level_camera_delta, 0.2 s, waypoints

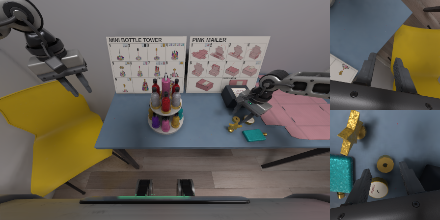R 367 445 304, 0 100 0, -46 0 89, 50. L -288 262 284, 0 100 0, -89 0 -46, 32. Base. Head 0 53. Camera 489, 0 80 61, 100 0 0

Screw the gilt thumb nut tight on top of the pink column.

R500515500 L499500500500501500500 B500500500
